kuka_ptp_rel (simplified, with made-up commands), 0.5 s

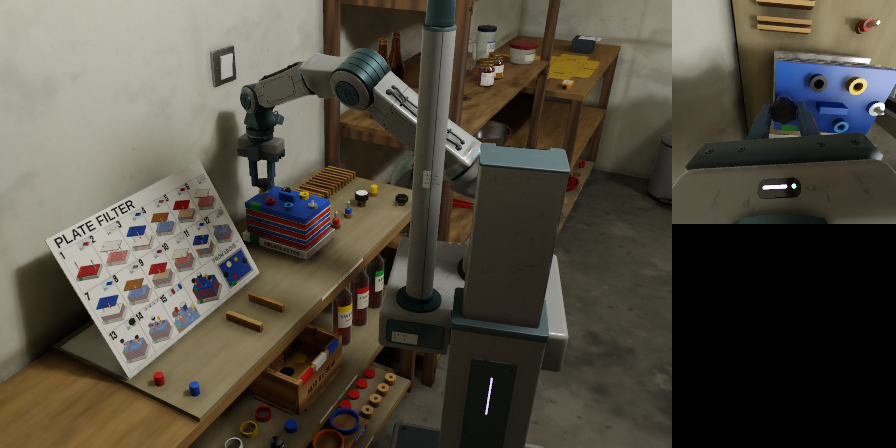R joints -85 50 -29 70 24 66 63, 280 595 163, 0 1 -100, -13 -99 -1, 35. Torso joints 527. Base. Camera -1087 78 833, 85 20 -48, 23 -97 0

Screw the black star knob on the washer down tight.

PTP_REL {A1 -4.66, A2 2.72, A3 -9.92, A4 -0.26, A5 8.55, A6 2.55, A7 45.00}
GRIP(25.5)
